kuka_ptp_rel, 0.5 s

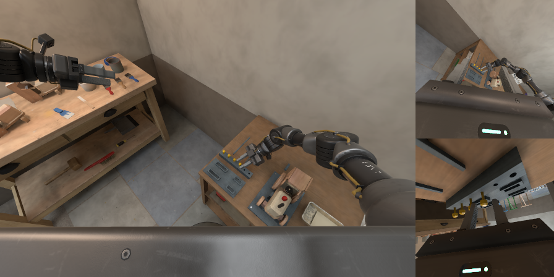R joints 56 25 -102 47 -43 39 10, 497 -185 844, -19 68 -71, -96 -27 0, 34. L joints 92 73 -80 108 -42 24 -54, 557 316 1334, 44 -75 -50, -43 -66 61, 70. Torso joints 936. Base. Head 0 55. Camera 122 0 1621, 57 0 -82, 0 -100 0

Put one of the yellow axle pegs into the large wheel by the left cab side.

R: PTP_REL {A1 0.25, A2 0.57, A3 0.40, A4 1.15, A5 -0.29, A6 -0.57, A7 0.24}
R: GRIP(6.8)
L: PTP_REL {A1 0.00, A2 0.01, A3 0.01, A4 0.05, A5 0.00, A6 -0.03, A7 0.02}
